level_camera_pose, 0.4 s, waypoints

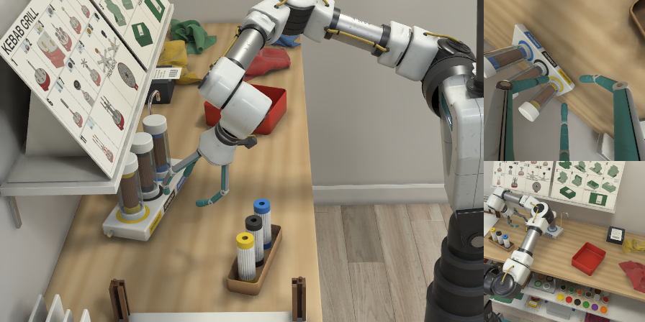R -170 909 1300, -51 82 27, -7 27 -96, 74, tips 0 -43 200, 38 22 200, -38 22 200. Base. Camera 1042, -3 54 84, 100 5 0
R458727575449582527493527404074t500500500i500500500m500500500 B500500500

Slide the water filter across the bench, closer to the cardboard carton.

R439738578445578531493532406074m499500500
